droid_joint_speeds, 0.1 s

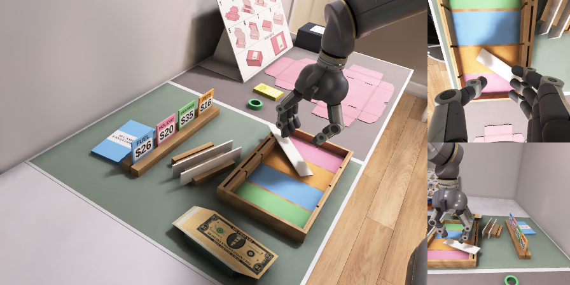R joints 52 14 17 113 -16 61 -43, 448 -265 89, 5 6 -100, 99 -16 4, 48, tips 0 -37 175, 30 34 178, 0 35 178, -30 34 178. Torso joints 599. Camera 330 522 602, 33 -73 -60, -87 -48 10

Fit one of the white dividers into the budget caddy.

[-0.15, 0.01, -0.12, -0.02, 0.03, -0.03, 0.77, 0.68, 0.000, 0.000, 0.000, 0.000, 0.000, 0.000, 0.000, 0.000, 0.000, 0.000, 0.000, 0.000, 0.000]
